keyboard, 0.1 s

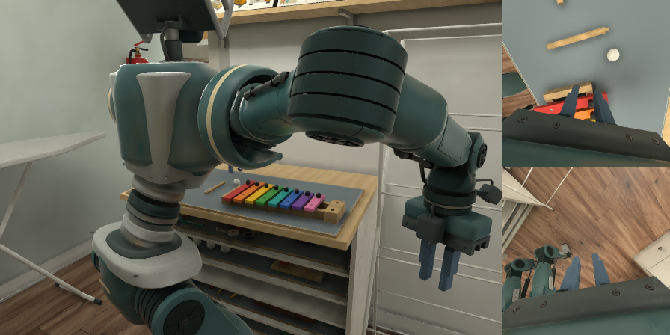R 291 334 481, 0 100 0, 49 0 -87, 23. L -64 359 1184, 1 100 0, 82 -1 57, 28. Base. Camera 460, -1 29 96, 100 2 0

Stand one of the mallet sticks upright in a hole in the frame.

L> a5 f1 w3 q8
